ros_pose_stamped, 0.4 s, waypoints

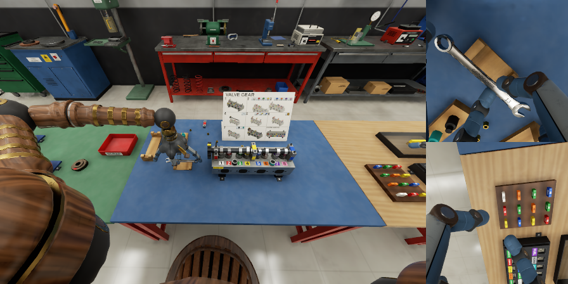R 500 -795 257, 0 0 -100, 74 -67 0, 39, tips 0 -29 179, 145 0 158, 0 29 178, -140 0 163. L 507 271 62, 0 0 -100, -99 -16 0, 7, tips 0 12 177, 116 0 177, 0 -14 178, -124 0 174. Base. Head 10 48. Camera 113 12 694, 65 12 -75, 18 -98 0
right_pose: {position: {x: 0.5005, y: -0.7954, z: 0.2570}, orientation: {x: -0.914, y: -0.407, z: 0.000, w: 0.000}}
right_gripper: {position: 0.0390}
right_thumb: {thumb_x: 0.0000, thumb_y: -0.0292, thumb_z: 0.1789}
right_index: {index_x: 0.1453, index_y: 0.0000, index_z: 0.1578}
right_middle: {middle_x: 0.0001, middle_y: 0.0294, middle_z: 0.1784}
right_ring: {ring_x: -0.1399, ring_y: 0.0000, ring_z: 0.1629}
left_pose: {position: {x: 0.5066, y: 0.2712, z: 0.0623}, orientation: {x: 0.763, y: -0.647, z: 0.000, w: 0.000}}
left_gripper: {position: 0.0066}
left_thumb: {thumb_x: 0.0000, thumb_y: 0.0120, thumb_z: 0.1772}
left_index: {index_x: 0.1158, index_y: 0.0002, index_z: 0.1770}
left_middle: {middle_x: 0.0005, middle_y: -0.0142, middle_z: 0.1784}
left_ring: {ring_x: -0.1236, ring_y: -0.0001, ring_z: 0.1741}
base: {forward: 0.0000, left: 0.0000, turn_left: 0.000}
head: {pan: 0.176, tilt: 0.841}

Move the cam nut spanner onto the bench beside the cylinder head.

right_pose: {position: {x: 0.5001, y: -0.7956, z: 0.2571}, orientation: {x: -0.914, y: -0.407, z: 0.001, w: 0.000}}
right_gripper: {position: 0.0387}
right_thumb: {thumb_x: 0.0000, thumb_y: -0.0291, thumb_z: 0.1789}
right_index: {index_x: 0.1451, index_y: 0.0000, index_z: 0.1580}
right_middle: {middle_x: 0.0001, middle_y: 0.0289, middle_z: 0.1783}
right_ring: {ring_x: -0.1455, ring_y: 0.0000, ring_z: 0.1572}
left_pose: {position: {x: 0.5048, y: 0.2536, z: 0.2085}, orientation: {x: 0.724, y: -0.690, z: -0.001, w: -0.001}}
left_gripper: {position: 0.0000}
left_thumb: {thumb_x: 0.0000, thumb_y: -0.0171, thumb_z: 0.1549}
left_index: {index_x: 0.1157, index_y: 0.0002, index_z: 0.1771}
left_middle: {middle_x: 0.0003, middle_y: 0.0309, middle_z: 0.1393}
left_ring: {ring_x: -0.1232, ring_y: -0.0001, ring_z: 0.1743}
base: {forward: -0.0001, left: 0.0001, turn_left: 0.000}
